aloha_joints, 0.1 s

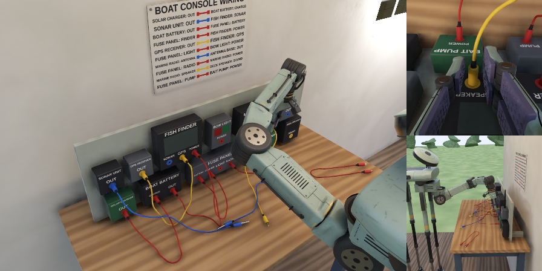R joints -20 111 79 85 -98 -98 -69, 756 -236 190, 21 1 -98, -2 100 0, 23. Torso joints 610. Base. Camera 52 596 853, 67 -48 -56, -58 -82 1
[-0.342, 1.931, 1.374, 1.488, -1.715, -1.713, -1.202, 0.19, 0.610, 0.000, 0.000, 0.000]

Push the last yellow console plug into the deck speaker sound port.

[-0.366, 1.956, 1.324, 1.551, -1.750, -1.745, -1.249, 0.19, 0.610, 0.000, 0.000, 0.000]
